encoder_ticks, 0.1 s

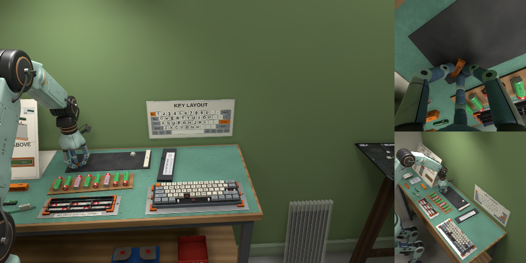R joints -10 29 96 -2 45 147, 488 88 21, -1 0 -100, -72 -70 1, 14, tips 0 -21 147, 11 7 147, -10 6 149. Torso joints 180. Base. Camera -372 -505 716, 86 11 -50, 14 -99 1
1937,2373,3141,2020,2564,3724,14,0,-21,147,11,7,147,-10,6,149,180,0,0,2048

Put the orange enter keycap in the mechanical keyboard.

1937,2372,3143,2018,2560,3725,0,0,-17,145,5,3,145,-4,3,145,179,0,0,2048
